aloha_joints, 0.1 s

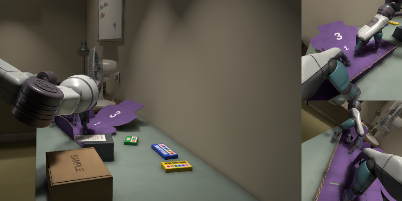R joints 72 51 -59 103 77 -55 -24, 685 -161 19, 2 1 -100, 44 90 2, 81, tips 24 -13 151, 22 122 154, 8 55 93. L joints 62 32 -47 107 53 -71 34, 647 -16 30, -29 -30 -91, -88 45 14, 61, tips 21 -2 153, 22 -113 155, 8 -54 93. Torso joints 446. Base. Camera 10 -1364 416, 67 72 -18, 74 -67 4
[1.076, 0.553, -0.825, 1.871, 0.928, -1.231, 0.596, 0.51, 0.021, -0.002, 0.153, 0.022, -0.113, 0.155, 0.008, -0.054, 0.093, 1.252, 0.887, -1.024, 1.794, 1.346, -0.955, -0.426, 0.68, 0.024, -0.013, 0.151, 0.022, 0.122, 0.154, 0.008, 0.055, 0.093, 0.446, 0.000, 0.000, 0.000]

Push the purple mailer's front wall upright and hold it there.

[1.074, 0.547, -0.830, 1.851, 0.930, -1.225, 0.584, 0.50, 0.020, -0.004, 0.153, 0.021, -0.113, 0.155, 0.008, -0.055, 0.093, 1.230, 0.879, -1.033, 1.769, 1.352, -0.933, -0.462, 0.56, 0.026, -0.009, 0.152, 0.026, 0.112, 0.157, 0.008, 0.055, 0.093, 0.445, 0.000, 0.000, 0.000]
